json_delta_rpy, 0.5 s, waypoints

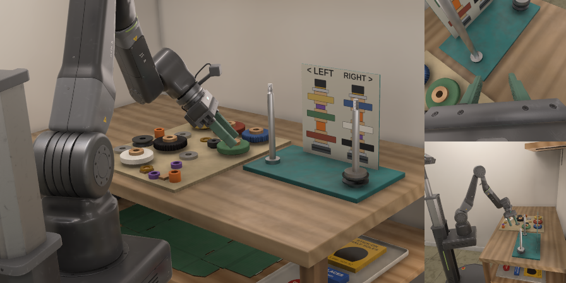R 527 -120 95, 19 -62 -77, -96 -29 0, 49. Base. Camera -926 -705 617, 87 38 -32, 38 -92 -6

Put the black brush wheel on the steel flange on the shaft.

{"arm": {"position": {"x": 85.9, "y": 169.6, "z": -0.9}, "rotation": {"roll": 0.2, "pitch": -0.1, "yaw": 11.1}}, "base": {"forward": 0.0, "left": -0.1, "turn_left": 0.0}}
